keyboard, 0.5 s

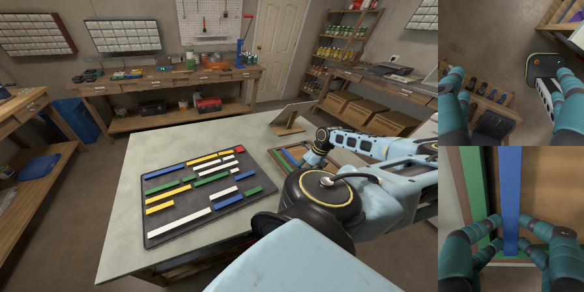R 413 556 434, -1 100 -1, 95 1 30, 16, tips 19 -17 130, 19 16 130, -19 16 131, -19 -17 130. L -530 310 -154, 0 100 0, 68 0 73, 112, tips 19 66 131, 19 -66 131, -19 -66 131, -19 66 131. Base. Head -47 42. Camera 614, 0 67 74, 100 0 0

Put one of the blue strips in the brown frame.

R> d1 f7 s2 x15
